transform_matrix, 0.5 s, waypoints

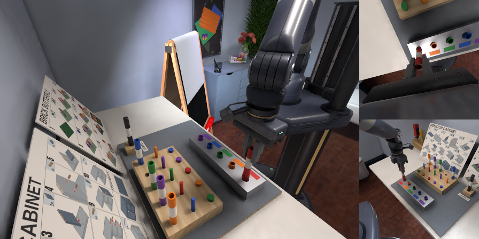R 375 321 139, 0 -1 -100, 34 -94 1, 17. Base. Camera 613 640 471, -14 -84 -52, -98 18 -3
matrix: 0.942 0.337 -0.004 0.375 0.337 -0.942 -0.007 0.321 -0.006 0.005 -1.000 0.139; gripper: 0.017
base: 0.000 0.000 0.000

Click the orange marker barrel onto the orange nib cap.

matrix: 0.942 0.337 -0.005 0.375 0.337 -0.942 -0.008 0.321 -0.007 0.006 -1.000 0.134; gripper: 0.032
